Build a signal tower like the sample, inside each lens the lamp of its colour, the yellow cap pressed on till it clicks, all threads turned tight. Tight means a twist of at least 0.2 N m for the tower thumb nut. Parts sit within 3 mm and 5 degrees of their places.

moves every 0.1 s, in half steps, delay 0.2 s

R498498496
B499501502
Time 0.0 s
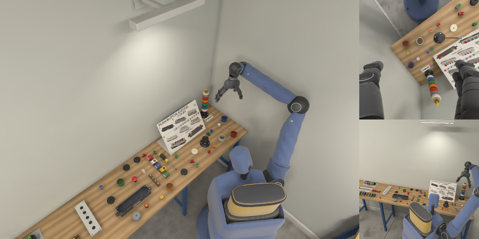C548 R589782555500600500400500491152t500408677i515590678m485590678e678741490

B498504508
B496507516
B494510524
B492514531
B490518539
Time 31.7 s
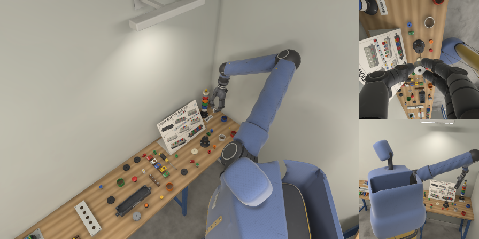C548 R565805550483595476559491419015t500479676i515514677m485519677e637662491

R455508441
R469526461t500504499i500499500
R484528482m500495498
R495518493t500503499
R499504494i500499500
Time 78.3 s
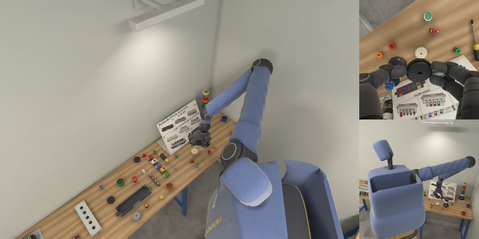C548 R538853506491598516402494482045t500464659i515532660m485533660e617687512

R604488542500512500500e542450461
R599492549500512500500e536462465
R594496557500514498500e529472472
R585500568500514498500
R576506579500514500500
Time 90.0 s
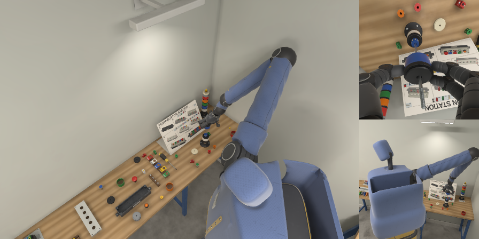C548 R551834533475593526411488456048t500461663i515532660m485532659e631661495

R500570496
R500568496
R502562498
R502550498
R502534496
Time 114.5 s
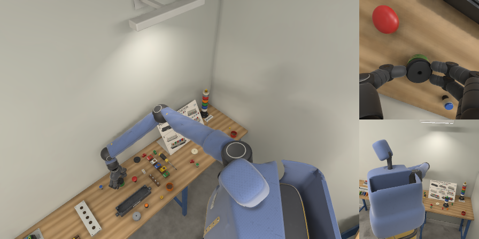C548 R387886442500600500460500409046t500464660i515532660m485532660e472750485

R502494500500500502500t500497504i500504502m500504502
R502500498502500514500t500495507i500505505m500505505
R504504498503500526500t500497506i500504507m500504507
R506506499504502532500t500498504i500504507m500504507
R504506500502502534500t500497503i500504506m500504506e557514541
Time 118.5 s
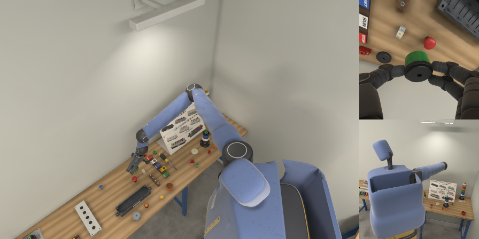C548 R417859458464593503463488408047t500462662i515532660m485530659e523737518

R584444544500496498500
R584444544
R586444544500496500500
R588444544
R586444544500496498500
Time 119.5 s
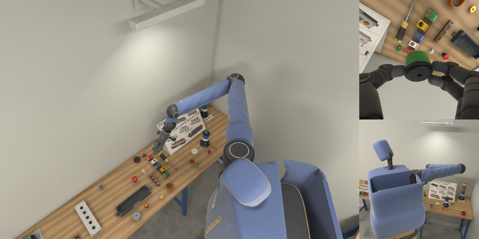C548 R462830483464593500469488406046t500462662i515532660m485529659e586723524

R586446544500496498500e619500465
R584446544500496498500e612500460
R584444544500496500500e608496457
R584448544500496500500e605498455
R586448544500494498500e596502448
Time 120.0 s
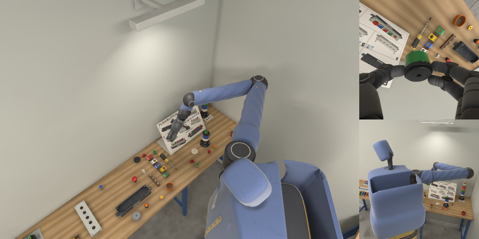C548 R483817494464593499473488405046t500462662i515532659m485529658e618721515

R586448544500494498500
R586448544500496498500
R586450546502494498500e578496446
R586452546502494500500e572498447
R588454546500494500500e568496445
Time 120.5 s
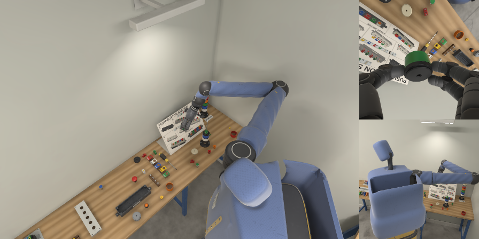C548 R509802508464593497478488403046t500462662i515532659m485529658e645720502

R588458546500492498500e557486453
R590470547500492498500e553488453
R589476552500492498500e545488458
R591488551500490498500e542486461
R584510546502490498500e534490466
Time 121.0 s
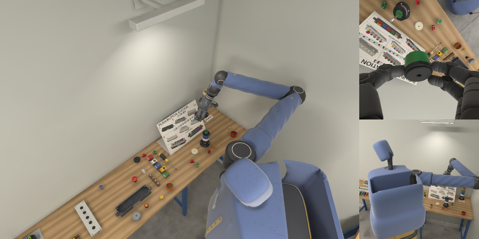C548 R531793520464593495484488402046t500462662i515532659m485529658e663718487

R571530540502490500500e527494473
R545536525502492500500e512478484
R520532512502496498500e500458496
R502520502e496468502
hold
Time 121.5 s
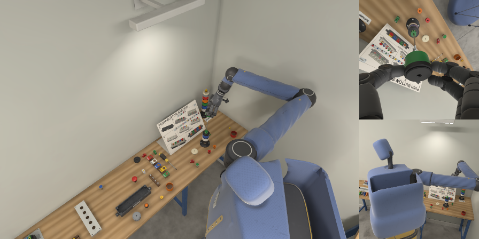C548 R552798532464593491493488401046t500462662i515532659m485529658e672715477

R496494498500500500500
hold
hold
hold
R498498496
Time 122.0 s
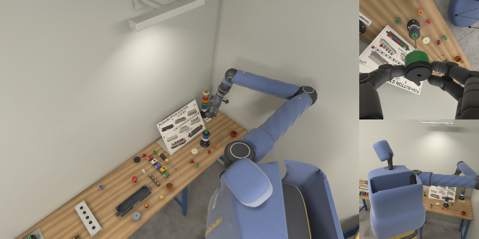C548 R552800532465593491493488401046t500462662i515532659m485529658e672710477

R496498497
R494498497
hold
hold
R496514498498500502500
R494534497497500506500
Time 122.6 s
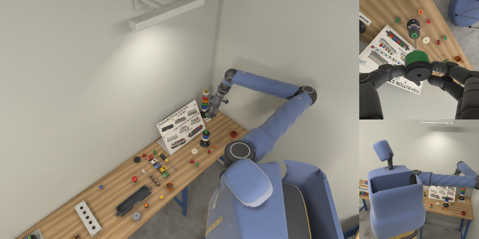C548 R552800532465593491493488401046t500462662i515532659m485529658e671710478

R494552497495500511500e506538497
R494560499494500515500e507544495
R494554499495500511500e504538502
R498540496497500506500
R498528496
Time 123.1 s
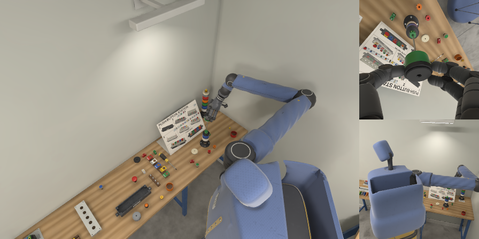C548 R550810532458590487495484401046t500462662i515532659m485529658e673717477

R498516498
R498522498
R498534498
R498548498e491524511
R498562498
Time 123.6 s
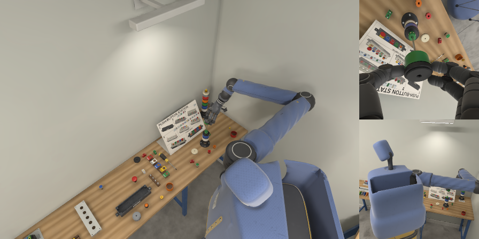C548 R550818531456588486495482402046t500462662i515532659m485529658e673720477

R498570498
R498568498e484524518
R496568498e484530516
R498566500e482526518
R498560500e482522518
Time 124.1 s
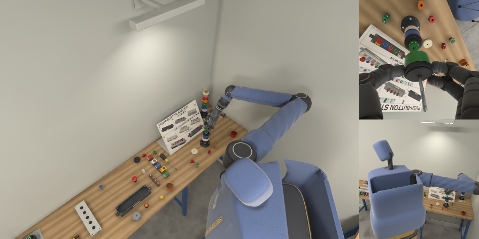C548 R550836531456588486495482402046t500462662i515532659m485529658e670726479

R498546498e486518514
R498530498e489516509
R496516498
R498508498
hold
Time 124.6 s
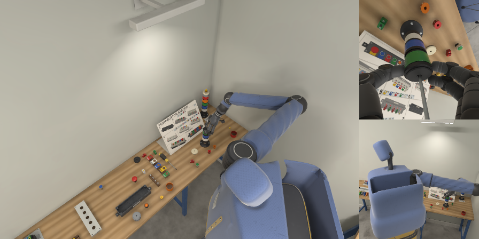C548 R550851532455588486495482402046t500462662i515532659m485529658e668731481

hold
hold
Rt500504501i500496501m500499502
Rt500491510i500509512m500512513
Rt500472516i500533520m500536521
Rt500452513i500551516m500554517
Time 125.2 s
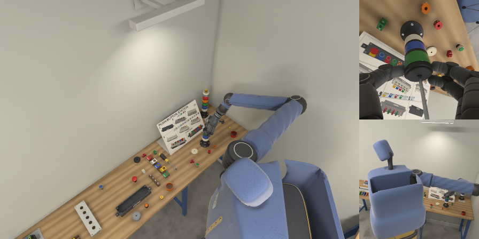C548 R550852532456589486495482402047t500462662i515532660m485529658e668732481

Rt500457505i500547507m500548507
hold
Rt500490498
hold
Rt500498500
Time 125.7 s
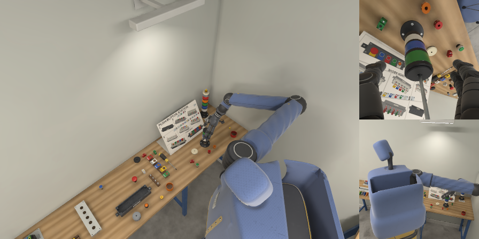C548 R550852532456589486495482402152t500411678i515588679m485588679e668732481

R504492498t500508500i500492500m500492500
R516484498t500512500i500488500m500488500
R528480497
R534478494502500498500t500508499i500490499m500490499
R535478492t500507499i500490499m500490499e516490484
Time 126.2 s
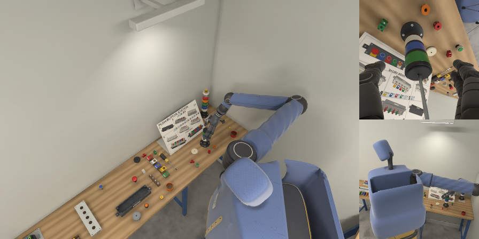C548 R552851532456589486495482402145t500416678i515583679m485583679e669731480

R535480492502500496500t500507500i500489500m500489500
R535486492503500494500t500507500i500489500m500489500
R537490491503500494500t500507500i500488500m500488500
R535500488503500494500t500507500i500489500m500488500
R535510486503500492500t500508500i500488500m500488500e507496489
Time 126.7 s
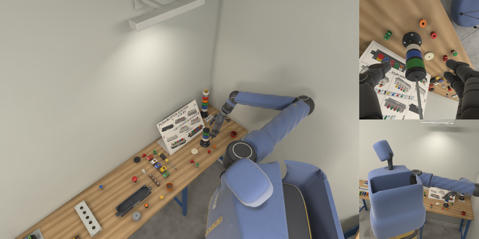C548 R561846530458590488494484401120t500426677i515568678m485569678e674726474

R529520486503500492500t500508500i500488500m500488500
R518528486503500494500t500509500i500488500m500488500
R510534487503500494500t500509500i500488500m500488500
R506538487t500509500i500488500m500488500
R501538488502500498500t500509500i500488500m500488500e491522511
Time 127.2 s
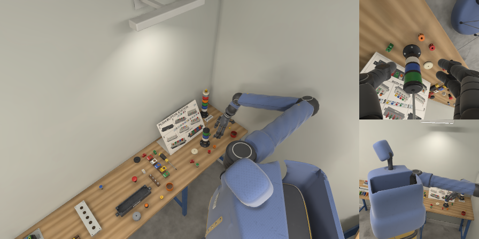C548 R571850527464593491493488401087t500439677i515549678m485549678e677724471

R501538488502500498500t500511500i500488500m500488500e493524507
R501538488502500496500t500512500i500488500m500489500e489524511
R501538488t500512500i500495500m500495500
R499540490502500496500t500512500i500496500m500495500
R497536492502500496500t500512500i500498500
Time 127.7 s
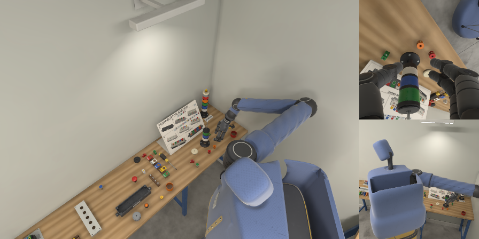C548 R572860525466594492493489401059t500452677i515533678m485533678e676728472

R495538493t500502499i500496499m500497499
R495538493500500498500t500509498i500491498m500491498e484526516
R497536492t500502500i500499500m500499500e486526514
R499534494502500498500t500510498i500495499m500495499e487522512
R500524496t500501501i500504501m500504501e489518509
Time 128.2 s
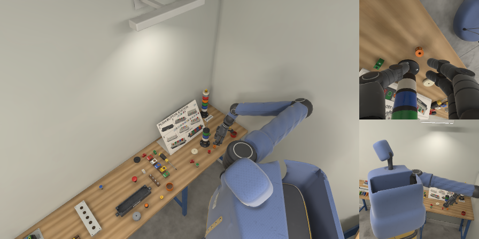C548 R572873522469595492493490401036t500467676i515525677m485525677e673732475

R498508498
hold
hold
hold
hold
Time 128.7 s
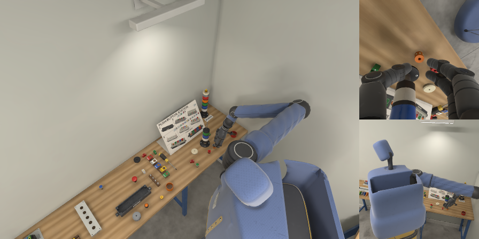C548 R572878522470595493493490401032t500472677i515526678m485526678e672735476

R498498500
hold
hold
R498496498
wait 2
R500510498
R500524496
R500538496
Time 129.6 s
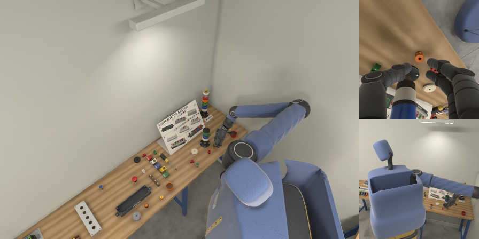C548 R572878522470595493493490401033t500472677i515526678m485526678e672735476

R500542496e487528510
R500534496e489528507
R500522498e491518507
R500510498e491512507
hold
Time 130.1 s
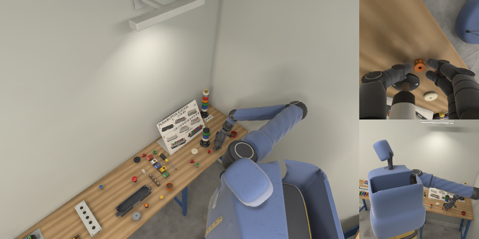C548 R573887521470595493493490401033t500472677i515526678m485526678e670740478

hold
Rt500503500i500496500m500496500
Rt500504500i500495500m500495500
Ri500495500
Rt500504500i500495500m500495500
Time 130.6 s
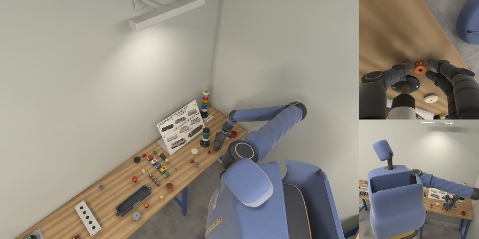C548 R573889522470595493493491401030t500473676i515525678m485525678e670740478

Rt500504500i500495500m500495500
Rt500504500i500495500m500495500
Rt500499500i500495500m500499500
Ri500494500
Rm500500499
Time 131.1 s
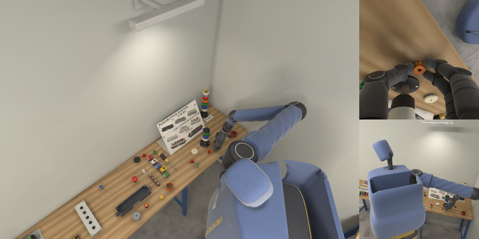C548 R573889521470595492493490401021t500477677i515522678m485520679e670740478

Ri500493499
Ri500493499
Ri500493499
Ri500493499
Rm500501500
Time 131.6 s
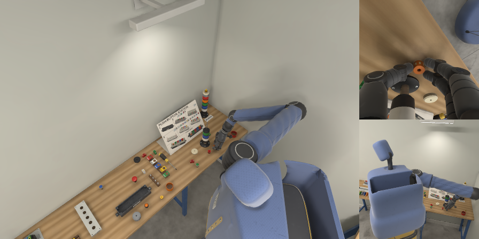C548 R573889521470595492493489401022t500475676i515520679m485520678e669740478

Ri500494499
Ri500494499
hold
Rt500501500i500498499
Rt500504499i500497499m500497499
Rt500507498i500495498m500495499
Rt500507498i500494498m500494499
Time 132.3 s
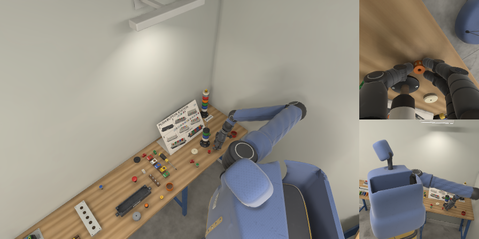C548 R573889521470595492493490401020t500476676i515516678m485521678e669740478

Ri500493498
Rm500495498
hold
Rm500495498
hold
R498498498
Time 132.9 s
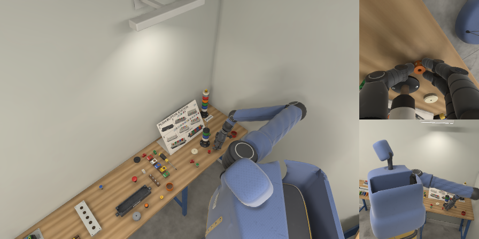C548 R573889521470595492493490401016t500478676i515515677m485519677e670740478

R498492498
R498478500
R498460498t500503499i500497499m500497499
R498434498e511474493
R498412496t500504499e515466488
R498400498e515458488
R496394498t500505498m500496499e515452488
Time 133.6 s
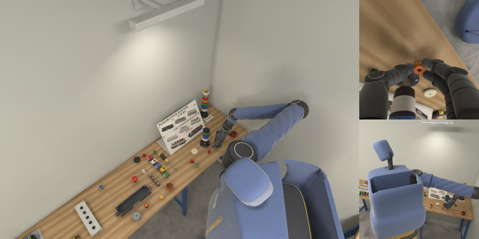C548 R573883521470595493493490401016t500478676i515514677m485519677e672736476

R496394500t500506498i500496499m500495499e514452486
R496392500e511452491
R496392500498502500500t500506498
R494394501
R492394501498504500500i500495498m500494498e510468487
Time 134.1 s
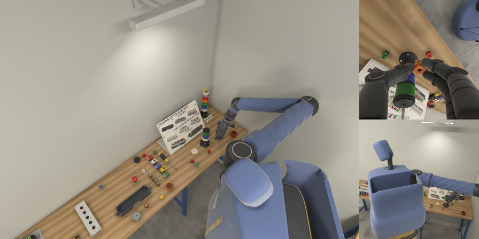C548 R573853522470595493493491401016t500478676i515514678m485519678e678722471

R492392503e510470487
R491392505498504500500e507468491
R487394506498506500500e498464498
R479396509500508500500e494468503
R471398514500508500500e489474511
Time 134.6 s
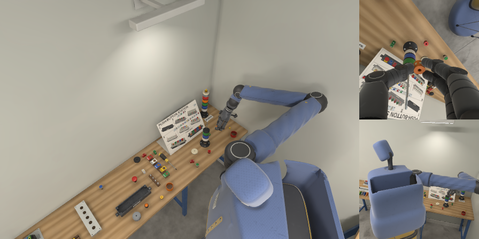C548 R572824523470595494489490401016t500478676i515514677m485519678e681711466

R456414519498510500500
R441434527498510500500
R433468530498510500500
R437500528500508500500e460512553
R456520517500506500500i500497499m500496498e471522540
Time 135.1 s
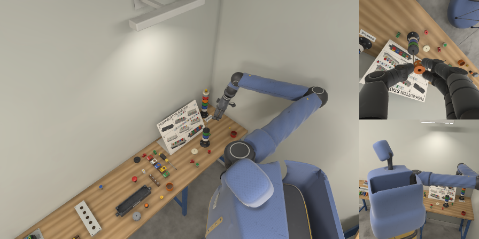C548 R563800528470595496481490402016t500478676i515514677m485519678e677703470

R477524507t500504499m500496499
R492514499
hold
R500498496
hold
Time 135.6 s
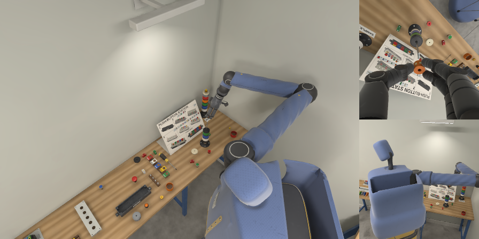C548 R553804533470595497476490403016t500478676i515514677m485519678e671706478

hold
hold
R496512497
R495526495
R496526497
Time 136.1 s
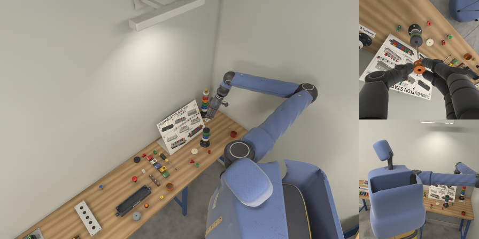C548 R553804533470595497477490403016t500478676i515514677m485519678e671706478

R500522496
R500518498
R498518498
R498528498e495518509
R500542498e495524509
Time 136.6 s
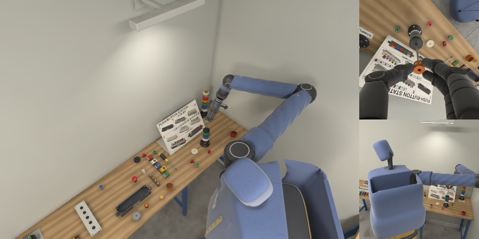C548 R553811532470595497477490403016t500478676i515514677m485519678e670707479

R498556498502502500500e491524511
R498564498e488522514
R498566498e492520513
R498566498i500498500e486522516
R498562498e486522516
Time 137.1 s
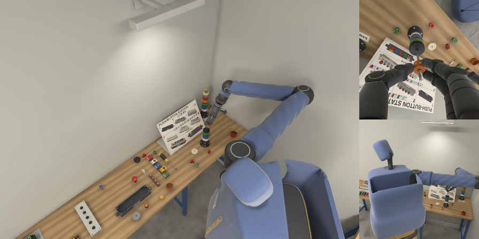C548 R553824532470595498476490403016t500478676i515514678m485519678e669712481

R498556500t500505498i500497499m500495498e488520516
R498540498t500504499m500496499e489518511
R498522498m500495498
R498510498t500505499i500496499
Rt500504498i500497499m500496498
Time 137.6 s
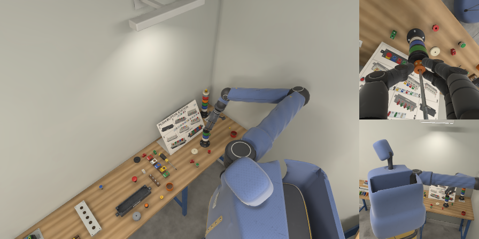C548 R553840532470595498476490403016t500478676i515515678m485519678e666717484

Rt500505498i500496499m500495498
Rt500504498i500497499m500496498
Rt500504499m500496499
Rt500502500i500500501m500498500
Rt500486505i500517505m500511503
Rt500463508i500534507m500535507
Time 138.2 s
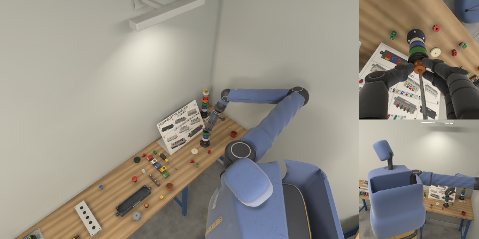C548 R553842532470595498476490403016t500478676i515515678m485519678e666717484

Rt500442503i500566502m500554504
Rt500449498i500549500m500558498
Rt500464493i500533496m500536495
Ri500521494m500522494
hold
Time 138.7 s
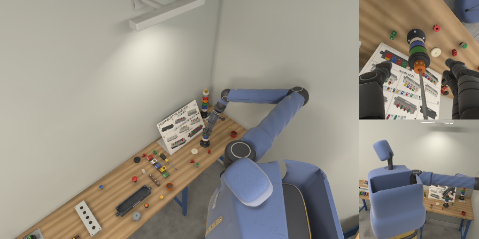C548 R553842532470595498476490403133t500420681i515574683m485576683e666717484

Rt500496498
R505494495t500506499i500495498m500494499
R519488488t500511500i500489500m500488500
R535486470t500512500i500489500m500489500
R547496442t500510499i500489499m500489499e545496452
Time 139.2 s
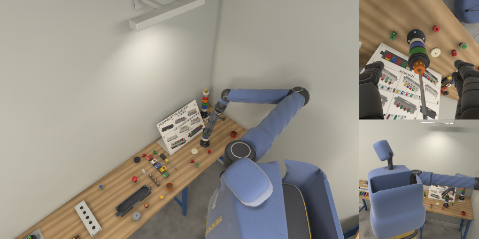C548 R554842532470595498476490403150t500412677i515585679m485585679e667717483

R545512420t500507499i500490499m500489499e544508448
R529532408t500506500i500490500m500489500e531514460
R505546407t500506500i500488500m500488500e519520478
R481554410t500507500i500488500m500487500e504532498
R458554416t500508500i500488500m500488500e488536518
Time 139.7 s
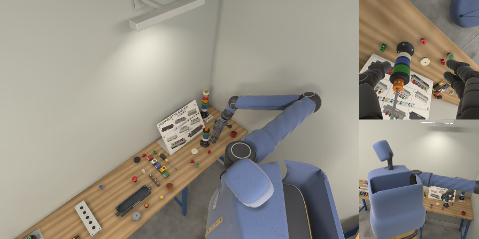C548 R564845513470595499476491403119t500426677i515568678m485567678e677716471

R439552427t500508500i500488500m500488500e472542538
R424546437t500509500i500488500m500488498e452548554
R413542446t500509500i500488495m500488494e441548566
R406534457t500509500m500495499e429538575
R401530464t500509500i500494494m500496495e413536581
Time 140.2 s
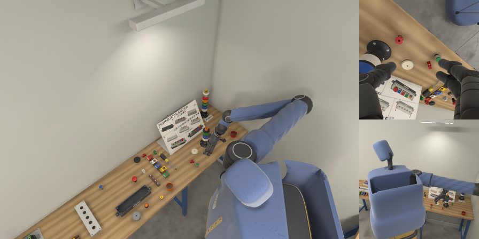C548 R549860493470595499476491403088t500439677i515549678m485548677e672727477

R396526470t500510499i500498496e397530585
R397522478500500498500t500511493e384520587
R399518482500500496500t500506499i500496498m500495498e375510586
R404512487499500494500t500503496i500501500m500500499e369498580
R408508491499502494500t500505499i500497499m500497499e362486573
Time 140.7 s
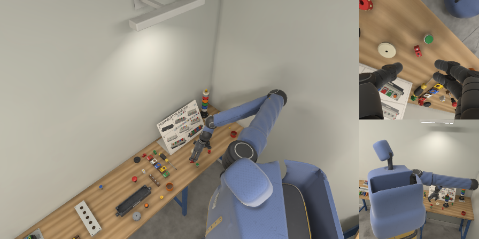C548 R522868486471596498476491403065t500454673i515541671m485542671e647735499

R412506492499502494500t500512497i500494499m500494499e361480563
R417506494501500494500t500501497i500501500m500501500e366476555
R415502494501500494500i500503501m500503501e360474545
R417502498501502492500e355468538
R417500500499502494500e360466527
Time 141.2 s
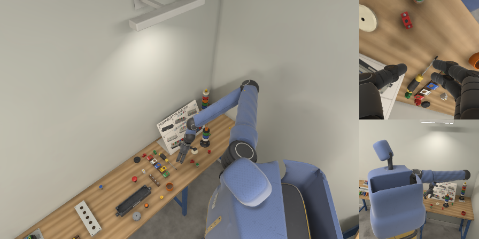C548 R498872484477597499474493404054t500461670i515538670m485538670e609731519

R411500501499502494500
R403500502501502492500
R396500503501502490500
R392500503501502490500
R394498505501502492500
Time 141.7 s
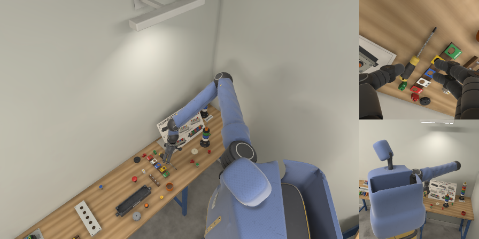C548 R476873485483599499472494404061t500458669i515541671m485541671e567721526

R390498505501502492500
R394500507501502492500
R392500509501502492500
R391502511501502492500
R393506511501502492500
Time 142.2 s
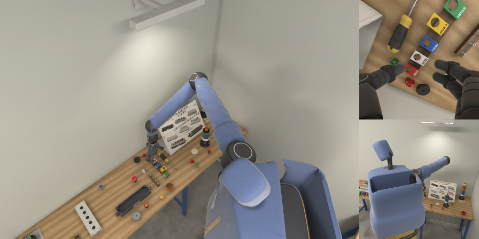C548 R446874487492600500470497405061t500457669i515541671m485541671e529716520

R395510511501502494500
R405518512502502496500
R429524509500500498500e465594480
R456526505500500500500
R483526508
